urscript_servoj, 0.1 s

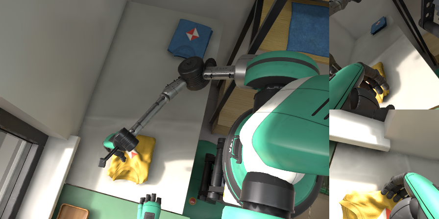R joints 53 12 -72 83 33 -85 93, 472 63 137, -20 29 -94, 87 -39 -30, 52, tips 15 13 124, 21 80 125, 4 80 126, -13 80 122, -28 83 109. L joints 18 88 -53 123 119 -40 -79, 276 219 149, 2 -14 -99, -10 98 -14, 28, tips 15 -25 124, 21 -68 125, 4 -69 125, -12 -69 122, -28 -71 109. Torso joints 447. Base. Camera 247 194 1199, 8 -32 -94, -97 -24 0
servoj([0.9278, 0.2016, -1.2511, 1.4521, 0.5843, -1.4783, 1.6318]) # right
rq_move(116) # right
set_thumb([0.015, 0.013, 0.124]) # right
set_index([0.021, 0.080, 0.125]) # right
set_middle([0.004, 0.080, 0.126]) # right
set_ring([-0.013, 0.080, 0.122]) # right
set_little([-0.028, 0.083, 0.109]) # right
servoj([0.3211, 1.5362, -0.9186, 2.1454, 2.0822, -0.6913, -1.3778]) # left
rq_move(180) # left
set_thumb([0.015, -0.025, 0.124]) # left
set_index([0.021, -0.068, 0.125]) # left
set_middle([0.004, -0.069, 0.125]) # left
set_ring([-0.012, -0.069, 0.122]) # left
set_little([-0.028, -0.071, 0.109]) # left
set_torso([0.447])
set_base([0.000, 0.000, 0.0000])

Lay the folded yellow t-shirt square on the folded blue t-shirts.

servoj([0.7688, 0.1835, -1.0395, 1.4644, 0.4894, -1.5770, 1.7697]) # right
set_middle([0.004, 0.081, 0.125]) # right
set_ring([-0.013, 0.081, 0.122]) # right
servoj([0.3210, 1.5355, -0.9189, 2.1449, 2.0812, -0.6911, -1.3776]) # left
set_index([0.021, -0.069, 0.125]) # left
set_base([0.000, 0.000, -0.0001])
